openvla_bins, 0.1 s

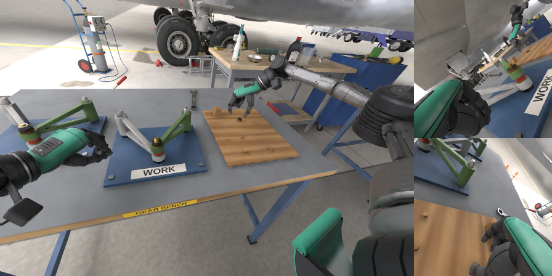R 131 -107 657, -11 76 64, -97 -23 11, 29, tips 15 16 125, 15 77 125, 6 44 75, -10 40 66, -21 39 59. L -266 40 404, 14 28 95, -38 90 -21, 0, tips 15 -41 123, 21 -51 125, 4 -50 125, -12 -51 122, -27 -53 110. Base. Head -31 30. Camera 373, 11 -76 -64

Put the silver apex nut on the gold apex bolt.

131 129 133 129 127 127 77 128 128 128 128 128 128 128 128 128 128 128 128 128 128 128 128 128 128 128 128 128 0 128 128 128 128 128 128 128 128 128 128 128 128 128 128 128 128 128 128 128 128
